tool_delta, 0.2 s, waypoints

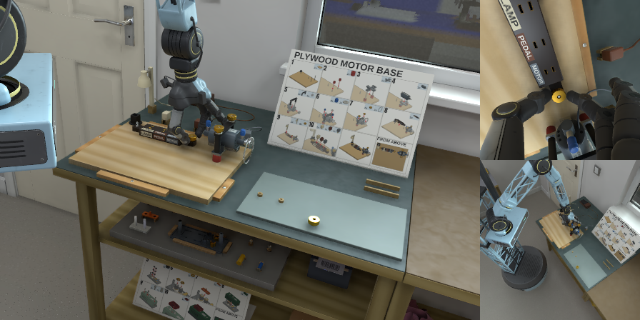R -89 573 1188, 11 99 12, 66 -16 73, 26, tips 0 -27 175, 30 96 176, 0 22 177, -30 108 171. Base. Camera 615, 4 48 88, 100 -8 0

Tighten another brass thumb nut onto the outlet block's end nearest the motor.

R500502483500502486501t500500500i500499500m500501500r500500500 B500500500
